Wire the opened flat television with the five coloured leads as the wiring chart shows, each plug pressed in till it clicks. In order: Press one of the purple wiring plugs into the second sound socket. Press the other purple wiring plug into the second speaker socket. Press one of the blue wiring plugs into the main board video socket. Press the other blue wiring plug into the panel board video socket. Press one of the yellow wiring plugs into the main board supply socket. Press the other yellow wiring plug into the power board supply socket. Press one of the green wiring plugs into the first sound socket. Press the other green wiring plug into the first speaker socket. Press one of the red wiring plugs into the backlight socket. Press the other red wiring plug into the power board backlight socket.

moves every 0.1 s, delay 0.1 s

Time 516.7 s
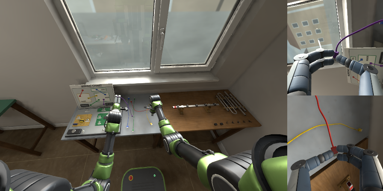C548 R522704387509587549518450585006t500488628i512511630m488511630e542645290 L449642378493500600474597498003t500510629i512490631m488491630e445656243

R490506467492523503500 L505481500
R491509467492523503500 L503478499
R492511467491523503500 L501476499
R491512468491523503500 L500475499
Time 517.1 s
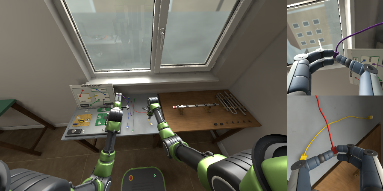C548 R520707377518590539540457581006t500488628i512511630m488511630e542647286 L450636378493500600474597498003t500510629i512490631m488491630e445656246

R488511470491522505500 L500475499
R485510472491522506500 L500476499
R482508474491522508500 L500482499
R479508475491521509500
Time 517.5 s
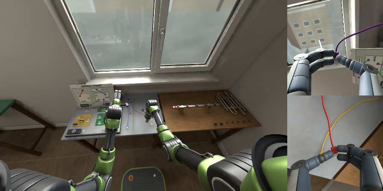C548 R517710369521594527558466574006t500488628i512511630m488511630e542648285 L450630378493500600474597498003t500510629i512490631m488491630e446656249

R477508475491521510500
R475508474491520511500
R474511474491520512500
R475513475492520512500
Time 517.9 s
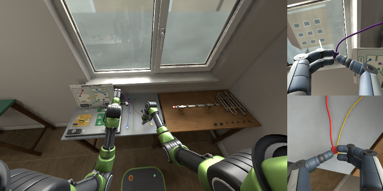C548 R510713361516598513576479561006t500488628i512511630m488511630e542649282 L450627378493500600474597498003t500510629i512490631m488491630e446656251

R477515478493519512500
R480516481494517511500
R484515485496514509500
R487512489497511507500
